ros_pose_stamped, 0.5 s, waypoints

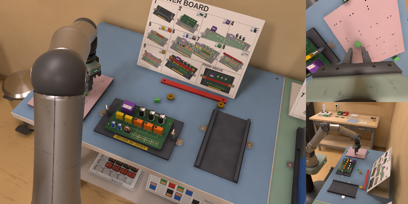R 528 249 49, -8 8 -99, 36 93 4, 28. Base. Camera -12 -209 760, 61 22 -76, 40 -91 6
pose: {position: {x: 0.5281, y: 0.2491, z: 0.0490}, orientation: {x: -0.183, y: -0.982, z: -0.030, w: 0.045}}
gripper: {position: 0.0280}
base: {forward: 0.0000, left: 0.0000, turn_left: 0.000}

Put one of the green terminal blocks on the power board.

pose: {position: {x: 0.5281, y: 0.2492, z: 0.0627}, orientation: {x: 0.186, y: -0.969, z: -0.133, w: 0.093}}
gripper: {position: 0.0329}
base: {forward: 0.0000, left: 0.0002, turn_left: 0.000}
